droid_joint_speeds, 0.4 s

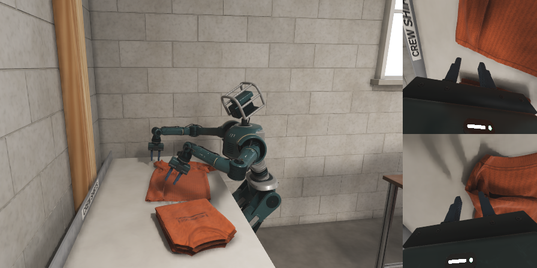R joints 84 39 -77 63 79 -91 109, 604 -309 858, 9 -1 -100, -99 -8 -9, 39. L joints 84 63 -75 115 69 -79 -42, 511 271 925, 51 -4 -86, -86 6 -51, 40. Torso joints 289. Base. Camera 555 1727 1527, -14 -96 -23, -99 14 0

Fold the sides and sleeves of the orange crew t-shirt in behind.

[-0.10, -0.03, 0.00, -0.06, -0.03, 0.10, -0.02, 0.64, 0.00, 0.00, 0.00, 0.00, 0.00, 0.00, 0.00, 0.64, 0.000, 0.000, 0.000, 0.000]
